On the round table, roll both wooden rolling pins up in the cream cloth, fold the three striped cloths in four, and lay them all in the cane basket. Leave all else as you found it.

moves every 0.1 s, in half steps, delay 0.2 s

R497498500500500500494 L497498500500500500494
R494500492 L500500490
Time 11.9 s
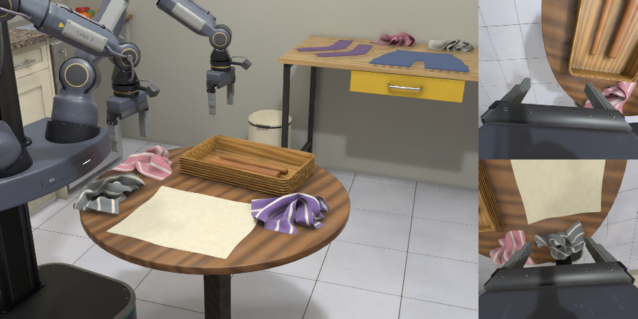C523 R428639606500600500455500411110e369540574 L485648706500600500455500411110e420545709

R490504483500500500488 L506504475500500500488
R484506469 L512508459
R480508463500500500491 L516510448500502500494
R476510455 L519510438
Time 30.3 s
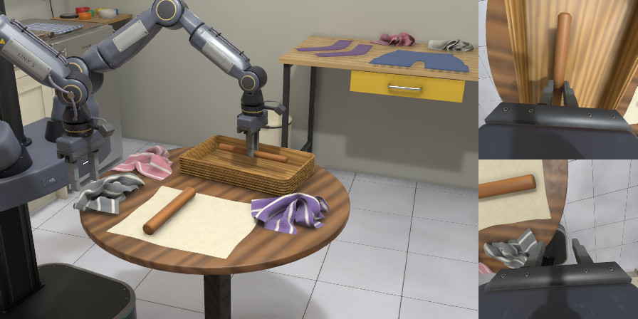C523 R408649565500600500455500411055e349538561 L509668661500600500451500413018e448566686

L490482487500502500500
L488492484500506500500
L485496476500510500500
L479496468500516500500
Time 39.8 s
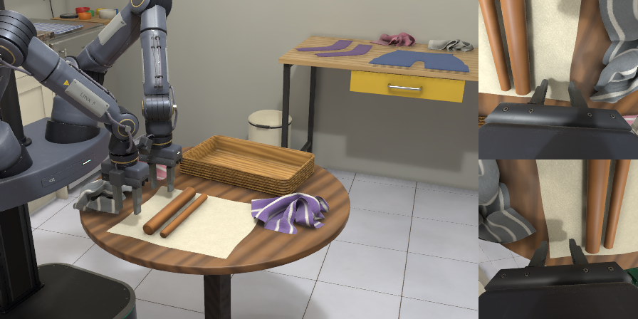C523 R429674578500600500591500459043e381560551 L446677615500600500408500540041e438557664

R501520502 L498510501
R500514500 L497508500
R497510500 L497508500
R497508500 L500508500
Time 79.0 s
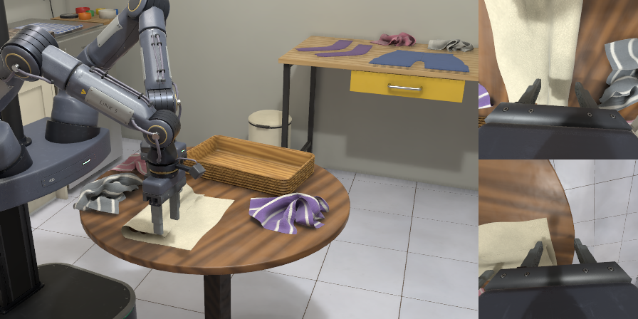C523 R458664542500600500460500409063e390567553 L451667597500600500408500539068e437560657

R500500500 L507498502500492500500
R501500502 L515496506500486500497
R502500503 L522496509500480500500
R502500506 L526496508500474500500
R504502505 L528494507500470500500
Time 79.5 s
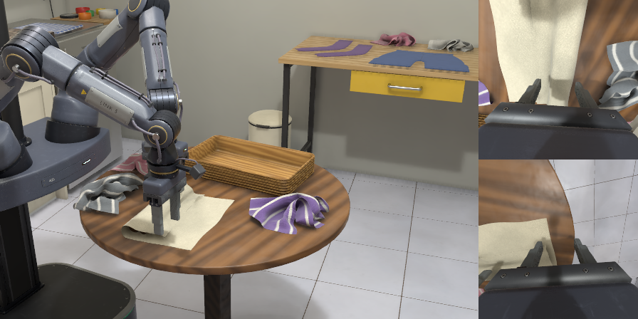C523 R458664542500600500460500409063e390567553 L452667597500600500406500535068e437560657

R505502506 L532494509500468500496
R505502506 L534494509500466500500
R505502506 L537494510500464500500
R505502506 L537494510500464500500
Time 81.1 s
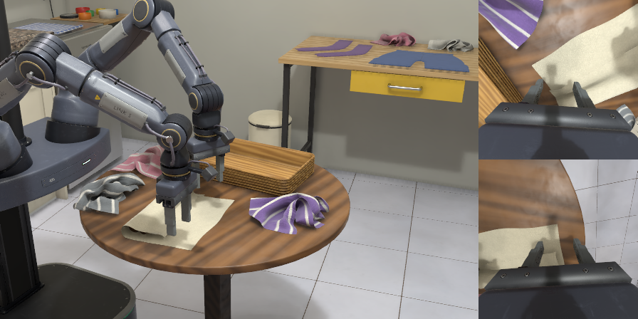C523 R465668547500600500460500408060e396572556 L479666602500600500420500440060e440564655

R515512516500496500500 L524514499499460498500
R514512515500496500500 L524516499499464498500
R512512513500496500500 L522518499500468500500
R513512510500496500500 L518518501500470500500
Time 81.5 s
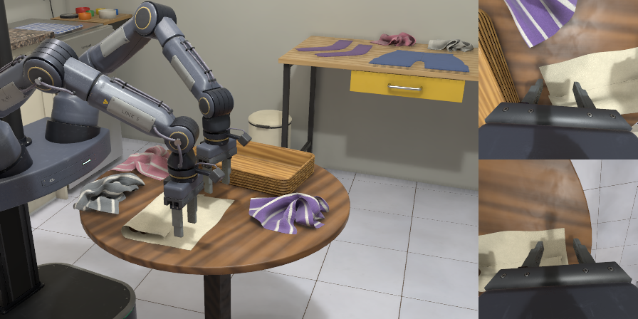C523 R468671550500600500463500407060e399575558 L485669601500600500441500419060e442568652

R510512510500496500500 L514518499500476500500
R506512508 L510514500500484500500
R504512505499498498500 L506514501500490500500
R501514502 L504514502
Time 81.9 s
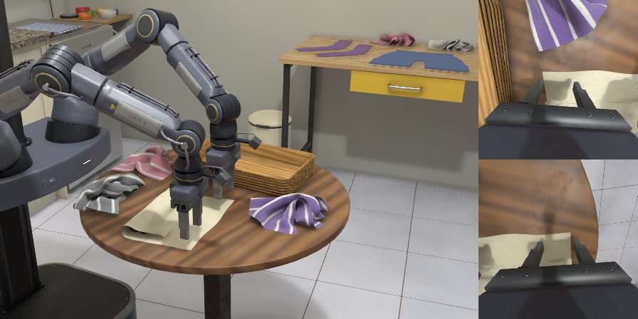C523 R471674552499600500466500406060e401579559 L489673601500600500459500409060e443572649

R498516501 L501518502
R498518501 L500520500
R498518501 L500518500
R500518500 L500516500
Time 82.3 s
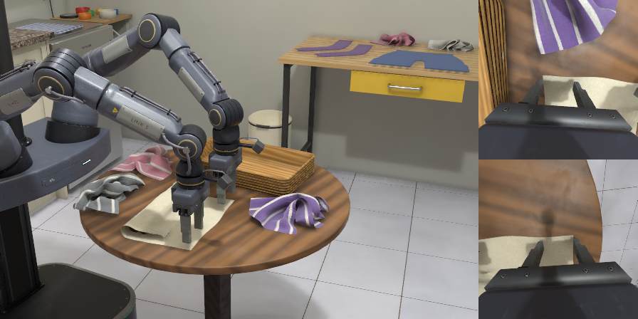C523 R471677553500600500467500406060e402581559 L491676601500600500463500407060e444575648

R498516501 L498516501
R498512501 L498514501
R498508501 L498510501
hold
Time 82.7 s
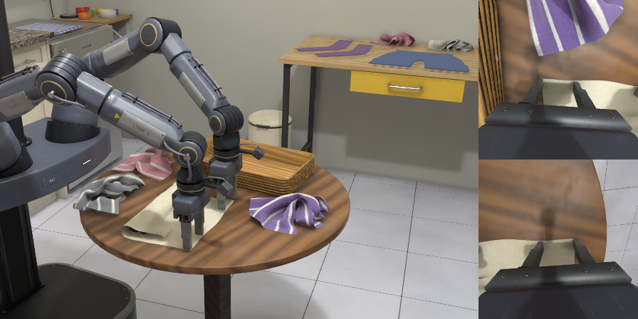C523 R472681553500600500467500406060e403583559 L491680601500600500463500407060e445577647

hold
R498506501500500500495 L499502498500500500495
R501504504500500500490 L498502497500500500490
R500504507 L496502495
R500504507500500500490 L495502494502500499490
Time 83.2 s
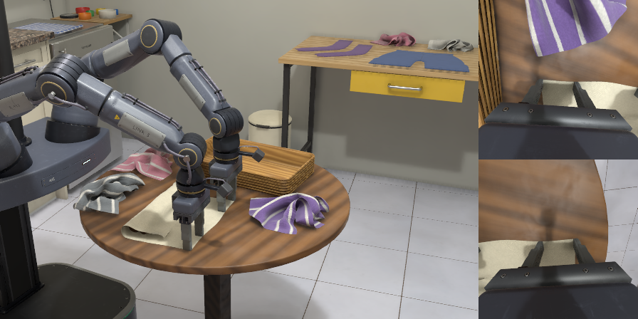C523 R472681553500600500467500406060e404583559 L491681601500600500463500407060e446578647

R499504506500500500492 L494502495
R500504507500500500490 L495502496500500500490
R499504508 L495502496
R499504508500500500497 L495502496500500500496
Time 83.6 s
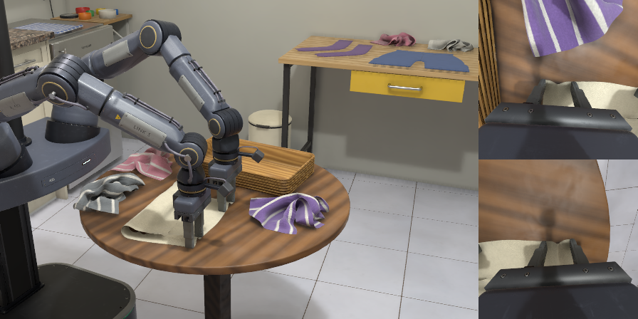C523 R472681554500600500466500406045e404584560 L491681600500600500463500407050e445578646

R499504508 L495502494
R499504508500500500495 L495502494500500500495
R500504510 L494502495
R502504509500500500495 L495502496500500500496
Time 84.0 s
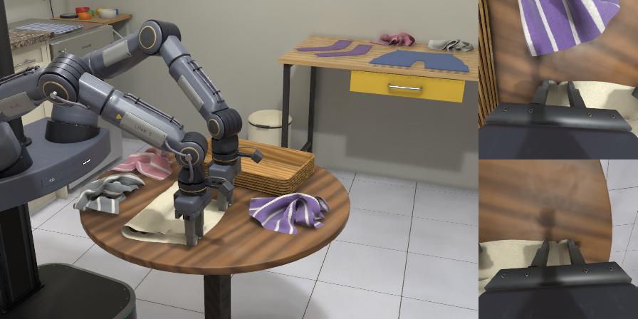C523 R473681555500600500466500406037e404584560 L490681599500600500463500407036e445578646

R500504507 L494502495
R500504507500500500496 L495502494500500500495
R499504508 L495502494
R499504508501500502495 L495502494500500500496
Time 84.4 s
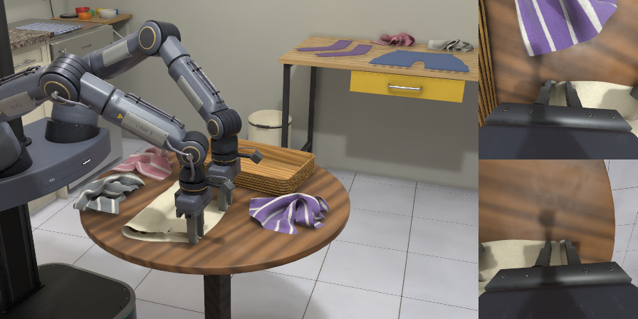C523 R473681556500600500466500406027e405584561 L490681598500600500463500407027e445578645

R499504508 L494502495
R499504508500500500495 L494502495500500500495
R499504508 L495502496
R499504508 L496502495
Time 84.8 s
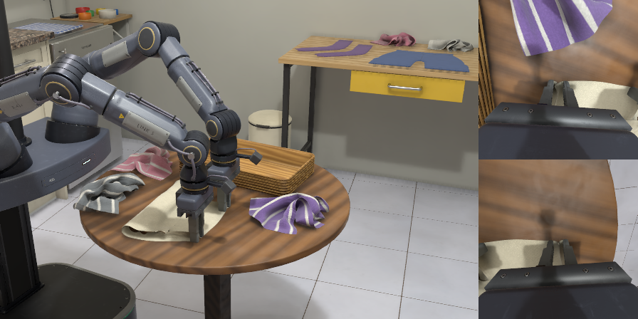C523 R473681557500600500466500406018e405584562 L489681596500600500463500407018e444579644

hold
L496502498
hold
R498504504500500500493 L497502500500500500493
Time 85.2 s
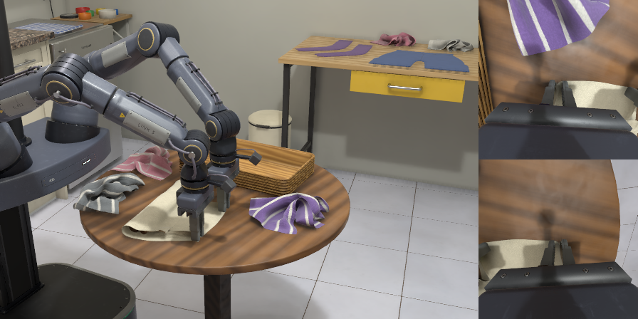C523 R474681558500600500466500406013e405584562 L489681595500600500463500407013e444579644

R498504504500500500493 L497502500500500500493
R497504502500500500493 L496502501500500500493
hold
hold
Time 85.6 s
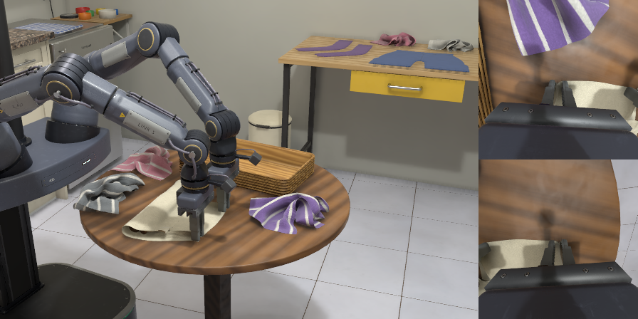C523 R474681559500600500466500406013e405584562 L489681595500600500463500407012e444579644

R498504501501500502495 L498502501500500500495
hold
hold
hold
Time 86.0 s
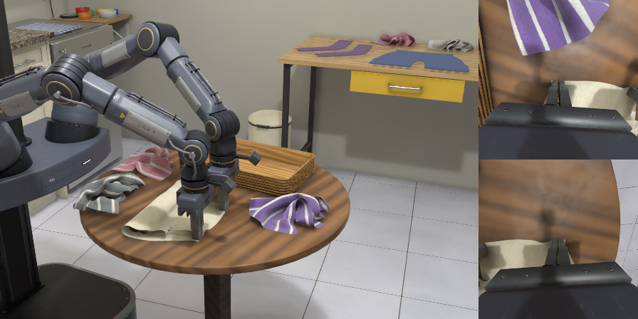C523 R474681558500600500466500406002e405584562 L489681595500600500463500407002e444579644

hold
R497498502499500498500 L496494501e504502505
R494490502 L494488502
R492480503499500496500 L494478505500500497500
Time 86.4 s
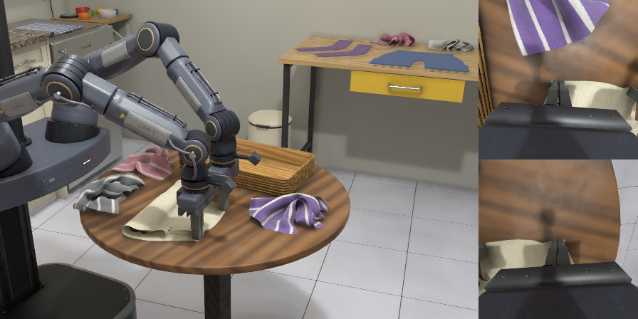C523 R474681558500600500466500406002e405584562 L489681595500600500463500407002e444579644

R491472502499502496500 L494470505499500496500
R491468502499502496500 L494468505499500496500
R491468502498502497500 L494468505499502496500
R491470502498502497500 L491470504499502496500
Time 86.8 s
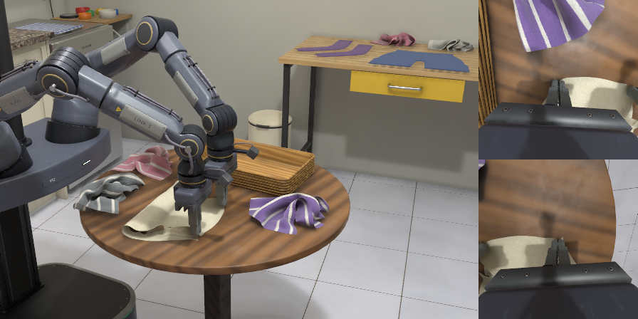C523 R472678559502600499465500406002e403580562 L488677596502600499463500407002e443576645

R490472503499502496500 L491470504498500497500
R488474504499502496500 L491472504498500497500
R488474504 L489474506498500497500
R485474504498502497500 L488474507498500494500
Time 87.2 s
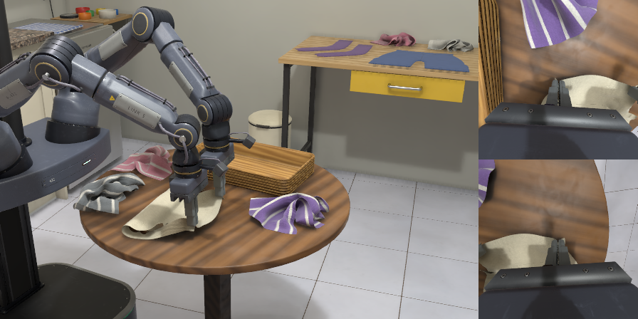C523 R471672559505600498464500407002e400574562 L486671597505600498463500407002e441570647

R484474505499502496500 L485474506
R485472506498502494500 L485474506499502496500
R485474506 L485476506499502496500
R484476505498502497500 L485476506496500495500
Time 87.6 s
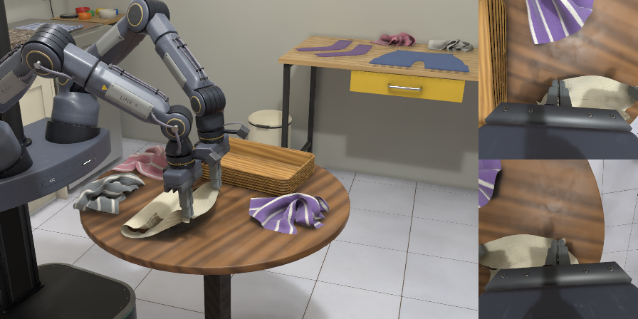C523 R468667560508600497463500407002e396568563 L484666598508600497463500407002e438564650

R484478505498502497500 L485476506498500497500
R486480505499500496500 L488478507499500496500
R488480504499500496500 L489482506
R490484503 L491486504498500497500
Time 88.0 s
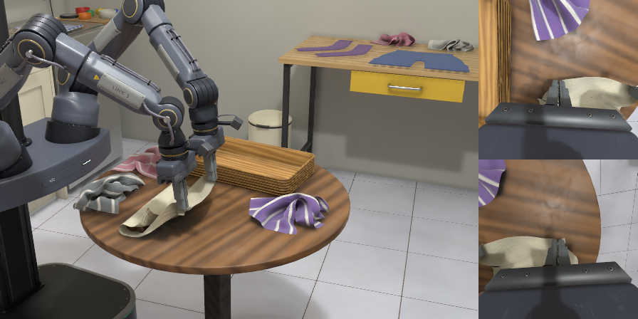C523 R465662561511599496462500407002e392563563 L481661599511599495462500408002e434559652

R491488504499502498500 L492488503
hold
L496496501
hold
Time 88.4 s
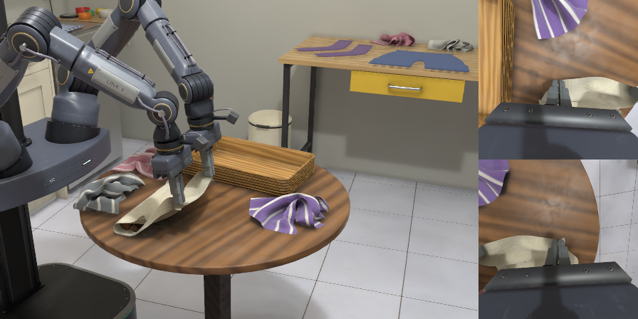C523 R463659561513599495461500408002e390559564 L480659600513599494462500408002e432556654

hold
hold
hold
hold
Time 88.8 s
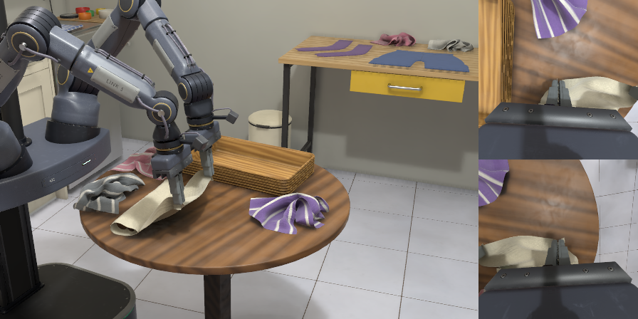C523 R463659561513599495461500408002e389559564 L479659600513599494462500408002e432556654

hold
Le517508512
Le529514526
Le534518532
Le534522532
Le537524532
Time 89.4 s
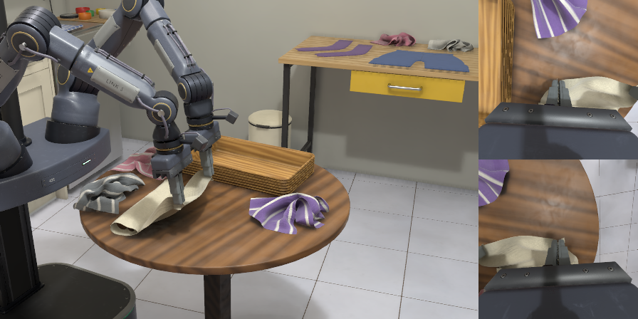C523 R463659561513599495461500408002e389559564 L479659600513599495462500408002e434557657

L498500501e536526531
Le536530531
Le536534531
R496496501499500498500 L496496501e526526525
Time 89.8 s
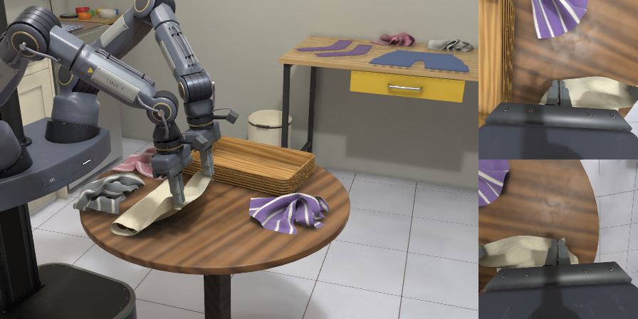C523 R463659561513599495461500408002e389559564 L480659600513599494462500408002e441561663

R490492503 L490494503500502497500e512510516
R482488506499500498500 L482488506e497492510
R477484510498500497500 L479484508498500497500
R474482512499502496500 L476482511498500497500
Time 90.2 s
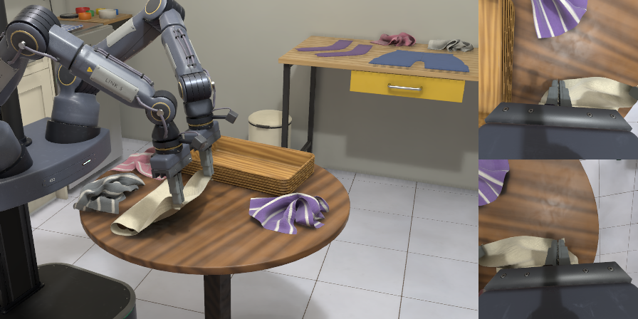C523 R463659562513599495462500408002e389558564 L479658600513599494462500408002e446565669

R471480512499502496500 L471480512499502496500
R470480510 L470480510499502496500
R467480512498502497500 L468480511
R468484514498502497500e471480502 L470484513498502497500
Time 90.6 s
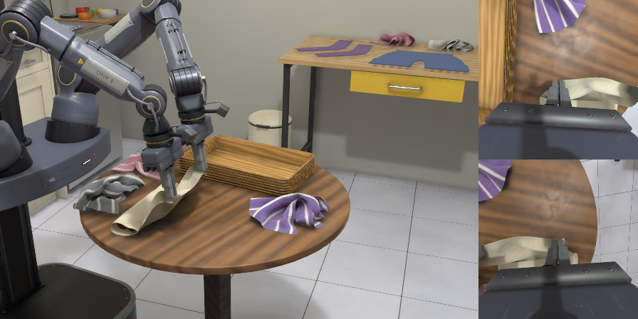C523 R458656564516599494461500408002e384553565 L474655602516599493461500408002e443560672

R470486513499500496500 L470486513498502497500
R471490512499500496500 L471490512499500496500
R473490510 L473492510499500496500
R471494512498500497500 L473494510
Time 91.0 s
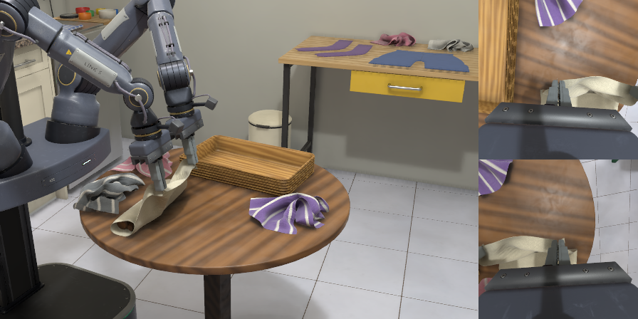C523 R452652566518598492460500408002e378548566 L468652604518598492460500408002e439556675

R473494510498500497500 L474494512498500497500
R472494513498500497500 L471494512
R473494510499500496500 L471494512498500497500
R471496512 L473496510499500496500
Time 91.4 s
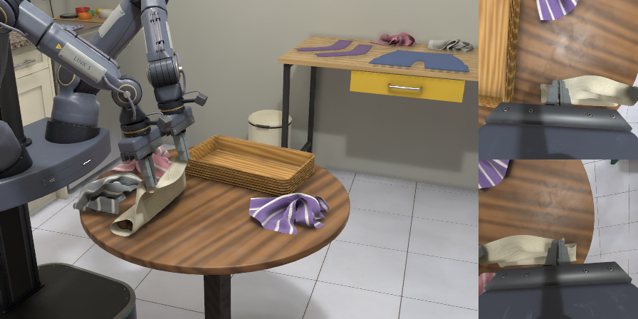C523 R446651568521597491460500408002e373545567 L463651606521597491460500408002e435552677

R473496510498500497500 L474496512499500496500
R471496512498500497500 L471496512
R474496512498500497500 L472496513498500497500
R473498510499500496500 L473498510
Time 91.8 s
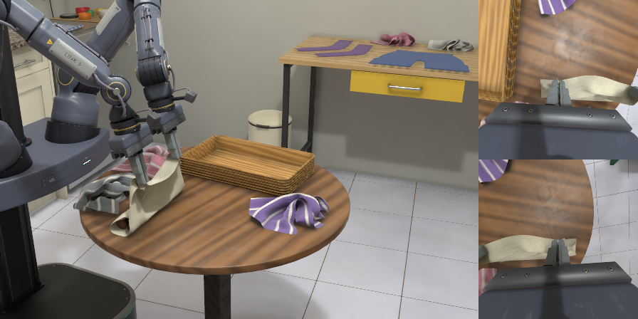C523 R441650570523597490460500408002e368542569 L457650609524597490460500408002e432549678

R474500512499500496500 L473500510499500496500
R471504512499500496500 L473502510499500496500
R473506510498500497500 L474506512498500494500
R471508512498500497500 L473510510
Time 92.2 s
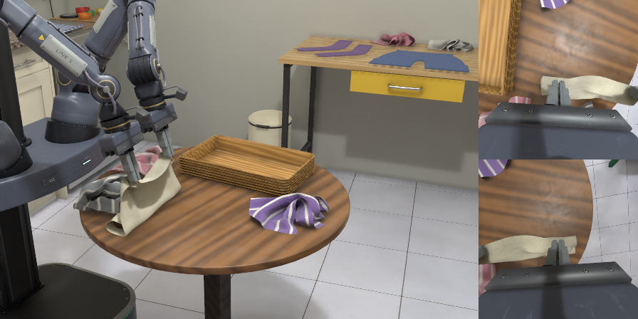C523 R435650573526596489460501408002e364539571 L452650611526596489460500408002e428546679

R474510512498500497500 L473510510498500497500e494496499
R474512512498500494500 L473512510496500495500e497496500
R474514512 L474514512498500494500
R473514510496500495500 L474514512499500496500
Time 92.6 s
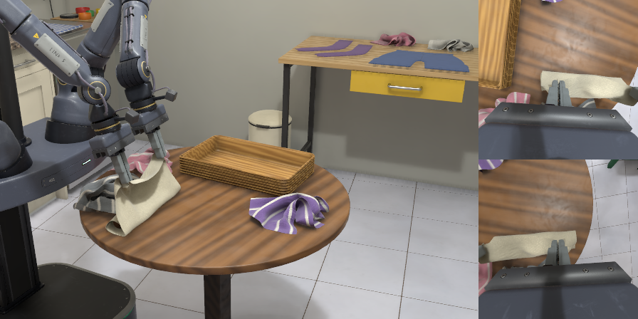C523 R430652575529595488460500408002e362538573 L447651613529595488460500408002e426544679

R476514508496502495500 L476514511498500497500
R477514510498502494500 L476514511496500495500
R477516510499500496500 L477516510498500494500
R476518511496500495500 L477518510498500494500
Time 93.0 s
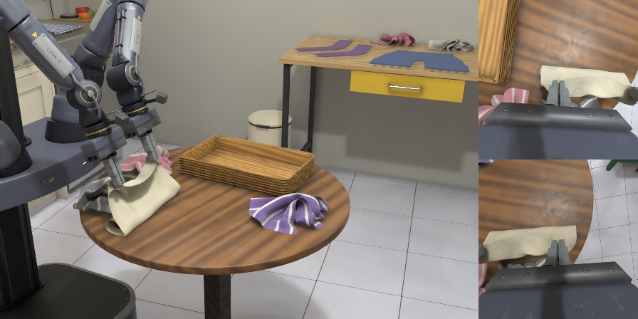C523 R425655577532594486460500408002e361536578 L442655615532594486460500408002e425543678

R477520510496500495500 L479520508498500494500
R478520511498500494500 L477520510498500494500
R480522510498500494500 L479520508498500494500
R480524510498500494500 L482522509498500494500
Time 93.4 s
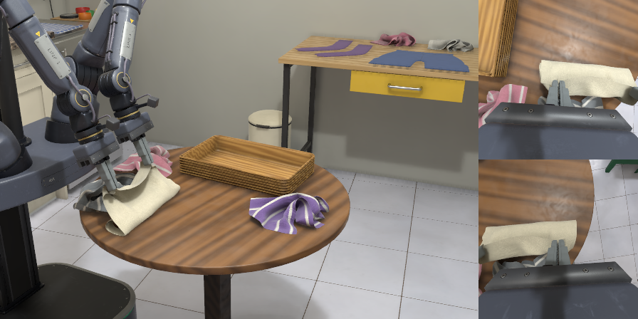C523 R421659579535592484460500408002e363535588 L437658617536592484460500408002e424543674

R483522508496500495500 L486522508498500494500
R488520504496500495500e528548621 L488522507498502494500
R490520503498500494500e528554604 L491522504498500494500
R492522503498500494500 L492522503498500494500
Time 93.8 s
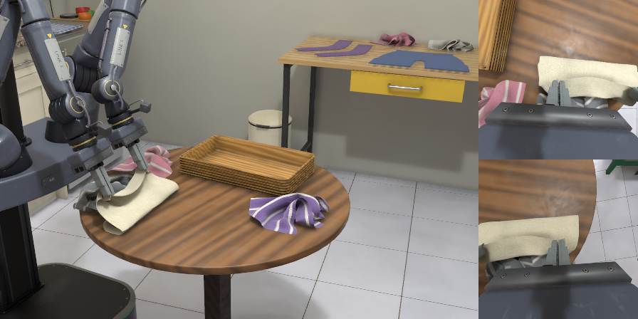C523 R417664581539591483460500408002e369540613 L434663619539590483460500408002e424544669

R494522502498500494500 L492522503498500494500
R494522502498500494500 L492522503496500495500
R494522502498500494500 L494520502496500495500
R494518502496500495500 L494518502
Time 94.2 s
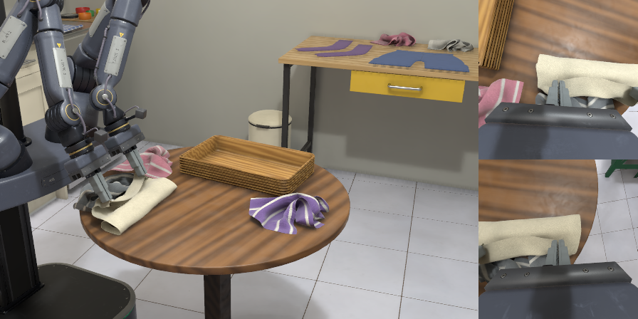C523 R416668581542589482460500408002e375551632 L432668619543588482460500408002e427548663

R496514501498500497500 L496514501499500496500
R496510501 L496510501
hold
hold
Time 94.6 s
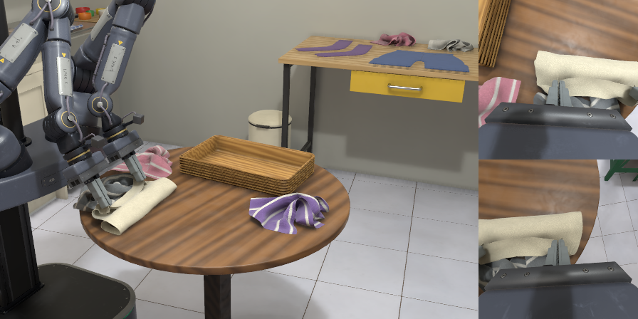C523 R415672582545587480460500408002e378560641 L432672620545587480460500408002e430552658

hold
R496498498499500498510 L498498501500500500510
R495498496499500498520 L501498504500500500520
R495500496 L500500507
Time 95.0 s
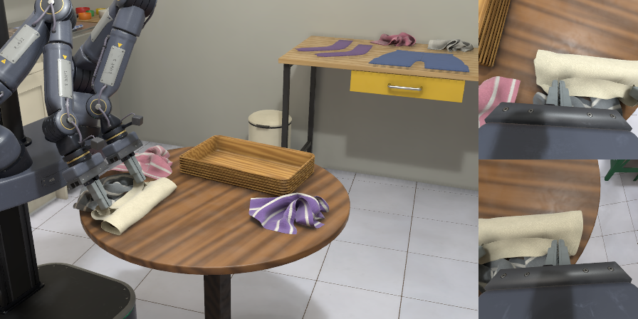C523 R415673582545587480460500408002e379561641 L431673620546587480460500408002e430553657

R494500495500500500528 L500500507500500500523
R494500495 L499500508
R492498496500500500506 L499498508500500500505
R492496496 L496496508
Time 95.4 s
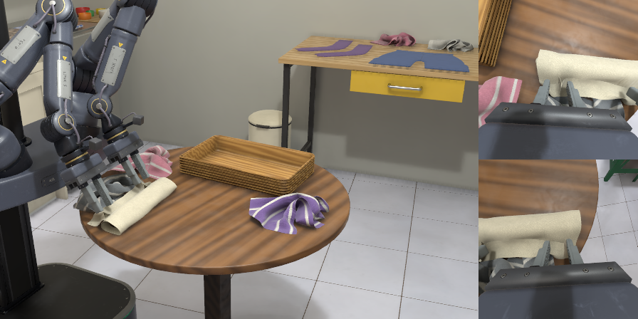C523 R414673581546587480460500408032e379562642 L432673621546587480460500408033e430553658

R490492497502500499505 L496492508500500500506
R492488499e490488497 L495488506
R492484499500500500503e484482495 L495484506500500500504
R492480499500500503500e478468481 L496478505501502502500
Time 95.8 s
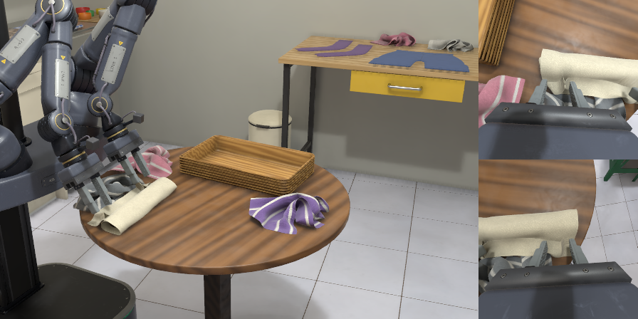C523 R412672580546587480460500408043e380561641 L431672623546587480460500408044e430552659

R493476498502500506500e474452462 L498474504502504503504
R496470498504502509500e465432436 L498470501503506508500
R496468498506502511504e455418406 L497468500506508511505
R494472499506500511500 L497470500506510511500
